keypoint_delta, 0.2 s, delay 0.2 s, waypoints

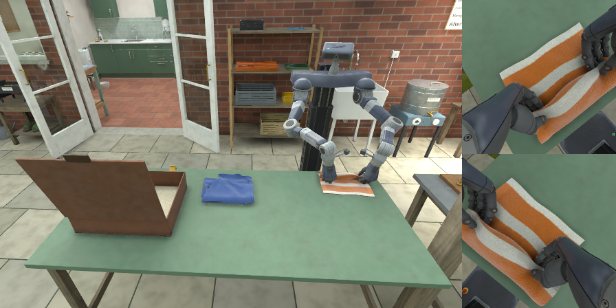R 581 918 1225, 19 75 63, 11 62 -78, 5, tips 17 35 124, 20 55 126, 4 55 124, -12 51 122, -27 52 109. L 754 915 1216, -12 75 65, 20 -62 75, 8, tips 15 -35 124, 21 -58 125, 4 -58 124, -13 -55 122, -28 -55 110. Base. Camera 1744, -1 52 85, 100 2 0

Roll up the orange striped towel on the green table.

R502501530499504496498498503t503533485i499483493m501495497r500498500l500500500 L502503530499506495502497506t503471487i500515495m500506498r500500499l500500500 B500500500
